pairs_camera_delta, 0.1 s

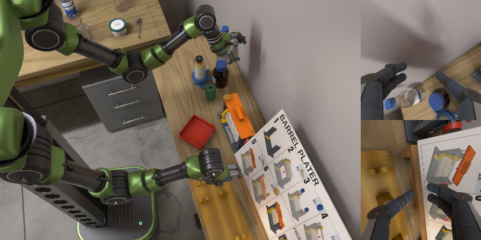R 202 214 1278, 67 19 72, 69 -52 -51, 23, tips 0 -21 145, 12 20 146, -12 19 147. L 240 -286 1367, 73 7 68, -21 97 13, 53, tips 0 36 145, 12 -34 147, -12 -34 147. Base. Camera 1356, -7 -48 -87

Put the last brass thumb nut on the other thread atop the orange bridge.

R: position x=+0 y=+0 z=+0 grip=+1 thumb thumb_x=+0 thumb_y=-1 thumb_z=+0 index index_x=+0 index_y=+1 index_z=+1 middle middle_x=+0 middle_y=+0 middle_z=+0 | L: position x=-15 y=-47 z=+16 rotation rx=+12.1 ry=+5.0 rz=+2.5 grip=+1 thumb thumb_x=+0 thumb_y=+0 thumb_z=+0 index index_x=+0 index_y=+0 index_z=+0 middle middle_x=+0 middle_y=+0 middle_z=+0 | base forward=+0 left=+0 turn_left=+0.0
